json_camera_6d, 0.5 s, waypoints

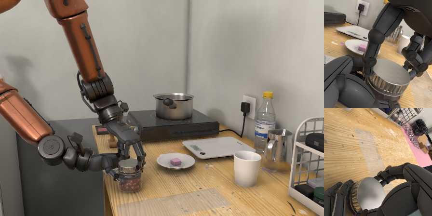R -83 142 720, -1 98 21, 76 14 -63, 55, tips 13 5 105, 20 72 105, 5 72 105, -8 35 47. L -83 177 729, 73 49 -47, -61 17 -77, 53, tips 14 -6 104, 18 -71 105, 4 -73 105, -9 -72 102. Camera 362, 1 -98 -21
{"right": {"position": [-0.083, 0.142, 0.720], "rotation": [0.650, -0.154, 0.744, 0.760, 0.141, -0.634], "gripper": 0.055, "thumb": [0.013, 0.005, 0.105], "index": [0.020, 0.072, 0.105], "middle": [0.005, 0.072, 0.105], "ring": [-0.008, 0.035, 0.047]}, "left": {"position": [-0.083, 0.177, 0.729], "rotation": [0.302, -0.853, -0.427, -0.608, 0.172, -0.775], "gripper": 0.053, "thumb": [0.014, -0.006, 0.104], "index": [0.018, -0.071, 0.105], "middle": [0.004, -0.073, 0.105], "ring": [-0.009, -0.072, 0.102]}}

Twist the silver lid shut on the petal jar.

{"right": {"position": [-0.082, 0.142, 0.721], "rotation": [0.188, -0.212, 0.959, 0.982, 0.049, -0.181], "gripper": 0.071, "thumb": [0.013, -0.002, 0.104], "index": [0.020, 0.080, 0.106], "middle": [0.005, 0.080, 0.105], "ring": [-0.008, 0.033, 0.053]}, "left": {"position": [-0.083, 0.179, 0.729], "rotation": [0.305, -0.852, -0.425, -0.609, 0.169, -0.775], "gripper": 0.039, "thumb": [0.014, -0.043, 0.095], "index": [0.017, -0.053, 0.103], "middle": [0.004, -0.061, 0.103], "ring": [-0.010, -0.066, 0.102]}}
